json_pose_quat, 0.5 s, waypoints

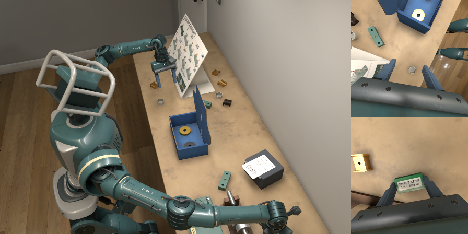R 539 -584 15, 15 4 -99, 28 -96 0, 69. L 472 254 160, 1 -27 -96, -100 0 -1, 70. Base. Camera 61 -1007 1203, 24 68 -69, 92 -39 -7
{"right": {"position": [0.539, -0.584, 0.015], "rotation": [0.010, -0.987, -0.141, -0.075], "gripper": 0.069}, "left": {"position": [0.472, 0.254, 0.160], "rotation": [0.093, 0.702, -0.700, 0.098], "gripper": 0.070}, "base": [0.000, 0.000, 0.000]}

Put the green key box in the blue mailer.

{"right": {"position": [0.538, -0.584, 0.071], "gripper": 0.064}}
